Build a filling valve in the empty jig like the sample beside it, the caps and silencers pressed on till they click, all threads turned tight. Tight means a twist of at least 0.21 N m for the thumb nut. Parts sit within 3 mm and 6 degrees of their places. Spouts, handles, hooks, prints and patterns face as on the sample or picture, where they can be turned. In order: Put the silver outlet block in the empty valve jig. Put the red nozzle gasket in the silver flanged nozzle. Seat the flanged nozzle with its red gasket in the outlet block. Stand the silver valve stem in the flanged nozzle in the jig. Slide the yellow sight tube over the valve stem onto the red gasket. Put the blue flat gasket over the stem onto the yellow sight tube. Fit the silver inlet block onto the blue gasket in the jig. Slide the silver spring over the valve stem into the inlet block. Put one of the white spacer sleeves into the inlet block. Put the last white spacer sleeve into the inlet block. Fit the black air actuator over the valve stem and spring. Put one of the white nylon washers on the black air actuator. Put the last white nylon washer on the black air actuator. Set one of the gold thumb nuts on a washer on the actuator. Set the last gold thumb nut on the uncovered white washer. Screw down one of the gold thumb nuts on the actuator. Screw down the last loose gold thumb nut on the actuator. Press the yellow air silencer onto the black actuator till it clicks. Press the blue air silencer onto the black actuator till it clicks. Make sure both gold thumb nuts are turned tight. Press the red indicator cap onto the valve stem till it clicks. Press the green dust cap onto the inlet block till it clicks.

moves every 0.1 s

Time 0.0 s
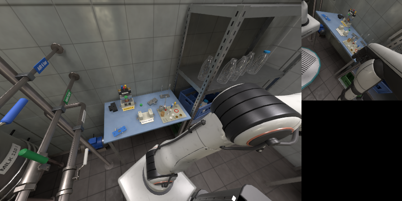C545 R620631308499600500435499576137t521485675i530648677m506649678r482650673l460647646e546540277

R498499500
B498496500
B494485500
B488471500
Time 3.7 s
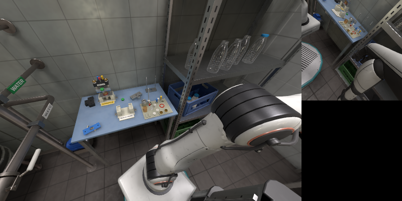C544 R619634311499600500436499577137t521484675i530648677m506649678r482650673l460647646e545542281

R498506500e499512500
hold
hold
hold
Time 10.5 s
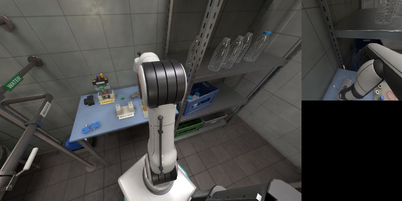C545 R505614450482577561596500528078t522499676i522634678m509562605r486557594l470555585e506533302

hold
hold
R496502509t500505500i500497500
R493504519499500500500i500495500
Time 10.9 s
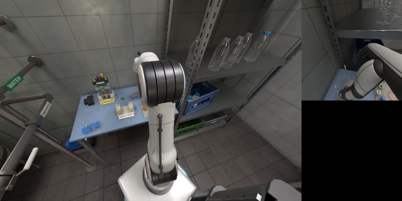C545 R504615453482578560596500528074t522502676i522632678m509562605r486557594l470555585e505533304

R491509526i500495500
R491513527t500505500i500496500
R492520524t500514501i500488501m500500497r500501497l500501497
R493524520t499500500i499500500m500500501r500501500l501500500
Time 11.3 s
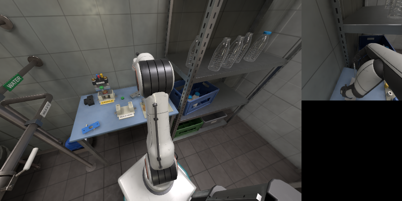C545 R500622464483579559596500528060t522511677i522622679m509562604r486557592l469556583e502538316

R495526514m500500501r500500501
R498525508l500499502
R499520502
R500514499t500499500
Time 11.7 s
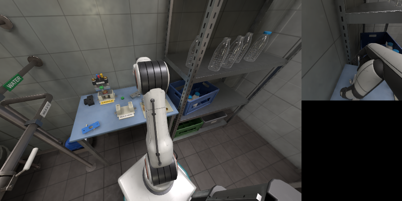C545 R499633467482578560596500528069t521505676i521628678m509562605r486557594l469555585e500542323

R500506499
R500501499
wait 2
Rt500504500i500498500
Rt500509500i500492500
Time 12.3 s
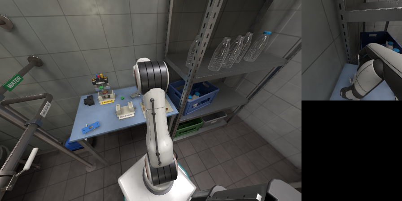C545 R499634467482578560596500528067t521507676i521627678m509562605r486557594l469555585e500542324

Rt500513500i500489500
Rt500512500i500489500
Rt500510495i500488492
Rt500509489i500499499
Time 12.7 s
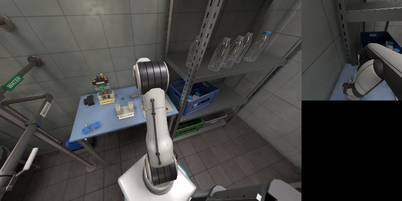C545 R499634467482578560596500528043t521522674i521611674m509562605r486557594l469555585e500542324

R500499499t501503499i501499502m500500499r500500499l501500499
Rt500504505i501493504m500500496r500500496l501501496
Rt500506506i501487500m500500495
Rt500513501i501485499m500500495r500500496l501501496
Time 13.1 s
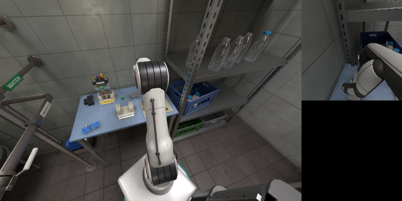C545 R499634467482578560596500528046t522520676i522612677m509562601r486557590l470556581e500542324

Rt500519498m500500496r500500496l501501496
Rt501519498m500500496r500500496
Rt501517498m501500496r500501496l500501497
R500497499t501514499i501486499m501500496r500501496l500501497
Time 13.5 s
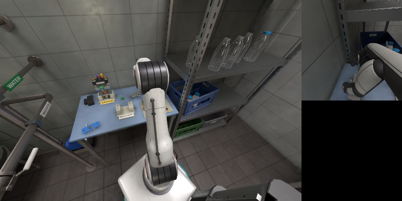C545 R499634467482578560596500528043t522523676i522611677m509562595r486558585l470557577e500542324

R499489498m500500496r500501496l500501497
R498480496m500500496r499501496l500501497
R493473490
R488472482t502515499i501487499m500501497r499502498l500501498
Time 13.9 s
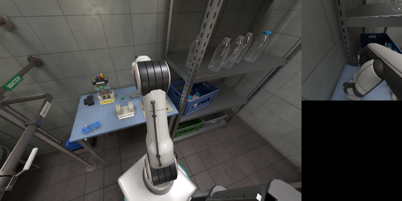C545 R497626464482578560596500528043t521522676i522611677m509562591r486558581l469559573e501540320

R481475474
R477478468499499500500
R472480463m500501499r500502499
R469480460499498500500
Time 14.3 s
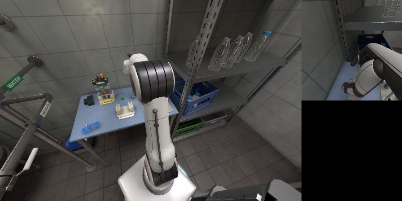C545 R486618450482578560596500529044t521522676i522610677m509564589r486561580l469559572e500535309

R468482458
R467484457499498500500
R467486457
R468487457499498500500
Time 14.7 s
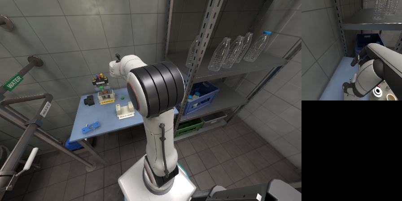C545 R471611432481578560595499531044t521522676i522610677m509564588r486561579l469559572e502532296

R468489457
R467490456
R467491456499498500500t503516499i501488500
R467492457
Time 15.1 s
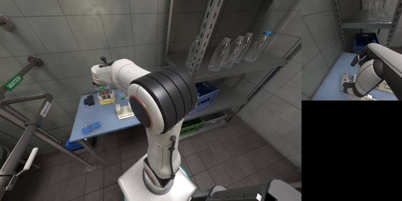C545 R457607413480577560595499533044t521522676i522611677m509564588r486561579l469559572e505530287

R470494461498498501500
R473496465498498501500
R478498471
R482501476
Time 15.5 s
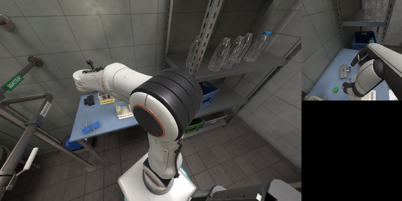C545 R445607399479578559594499534045t522522676i522611678m509564588r486561579l469559572e507530284

R489506485499499500500
R494509492
R498507496
hold
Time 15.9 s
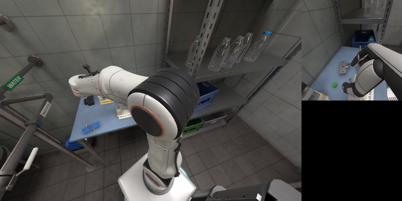C545 R443610395479578559594499534045t522522676i522611678m509564588r486561579l469559572e506530284

hold
hold
hold
R503498497499500500500
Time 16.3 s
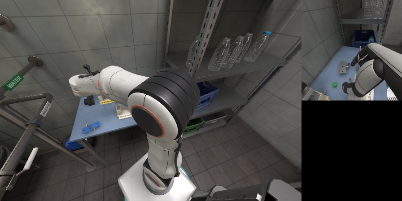C545 R443610395478578559594500535045t522522676i522611678m509564588r486561579l469559572e506530284

R505499495499501500500
R506499494
R505500494500501500500
R504505496
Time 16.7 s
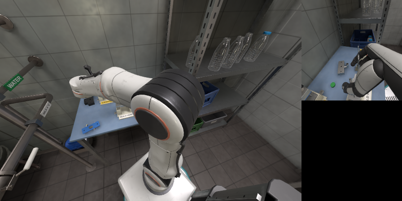C545 R445611393479578559594500533045t522522676i522611678m509564588r486561579l469559572e507530283

R502510499
R501511500
R500509499
R501504499
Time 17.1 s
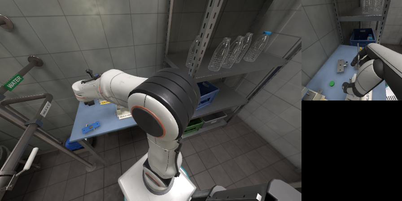C545 R445616393479578559594500533045t522522676i522611678m509564588r486561579l469559572e506530284

hold
hold
hold
R501499499
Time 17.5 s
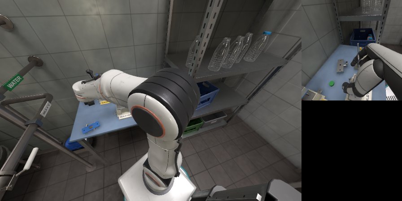C545 R445616393479578559594500533045t522522676i522611678m509564588r486561579l469559572e506530284

R501501499
R500504500
R500504500
R501504499
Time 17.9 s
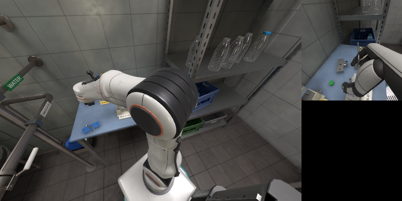C545 R445618393479578559594500533045t523522676i522611678m509564588r486561579l469559572e505530285

R501506499
R501498500
hold
R500498501
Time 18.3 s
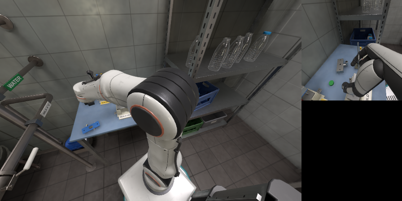C545 R445617393479578559594500533044t523522676i522611678m509564588r486561579l469559572e505530284

hold
hold
hold
R501494499
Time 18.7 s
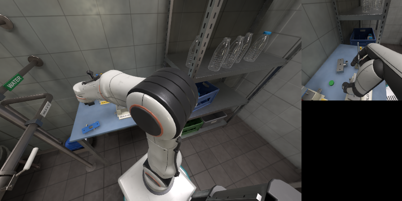C545 R445618393479578559594500533044t522522676i522611678m509564588r486561579l469559572e505530284

R502490499
R502491499
hold
hold
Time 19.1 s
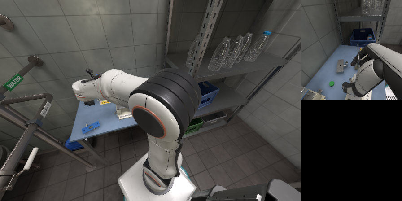C545 R445615393479578559594500533044t522522676i522611678m509564588r486561579l469559572e506530284

hold
hold
R502498500
hold
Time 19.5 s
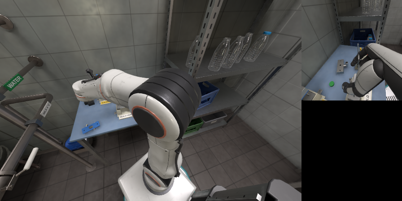C545 R445615393479578559594500533044t522522676i522611678m509564588r486561579l469559572e506530284

hold
hold
R501499500
R500501500
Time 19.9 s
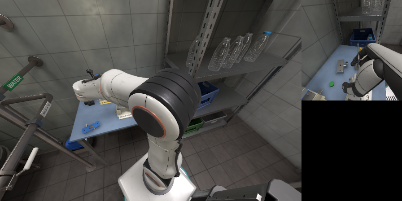C545 R445616393479578559594500533044t522522676i522611678m509564588r486561579l469559572e506530284

R500503499500499499500
R500504499
R501503499
R501503499
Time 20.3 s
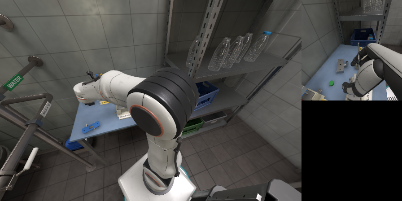C545 R445618393479578559594499534044t522522676i522611678m509564588r486561579l469559572e505530284

R501504499
R502505500499500500500
R502502500
R501500499
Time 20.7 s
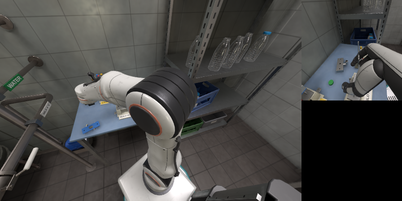C545 R445620393479578559594500534044t523522676i522611678m509564588r486561579l469559572e505530285

hold
hold
R501498499
Rt500516498
R501499500500500500500
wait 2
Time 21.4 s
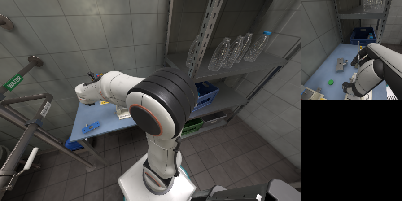C545 R445620393479578558594500534044t522523676i522611678m509564588r486561579l469559572e505530285

hold
R501498499
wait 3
R501500500500500500500t501513499i501489500
Rt500505500i500495500
R501501500t500499500i500500501r501500500l499500500
R500501500i500501500
Rt500499500i500501500
Ri500501500r499500500l501500500
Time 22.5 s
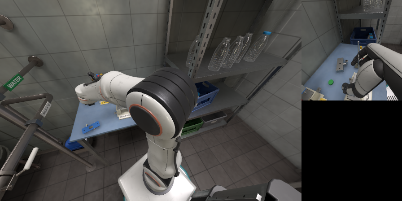C545 R445620393479578558594500534049t522519676i522615678m509564588r487561579l468559572e505530285

Rt500497500i500503500m500500501r499500501l501500501
Rt500489501i500510500m500499507r500496504l502498504
Rt499486501i499513500m500499508r500497509l502496506
Rt499491501i499508500m500500508r500499506l501498505
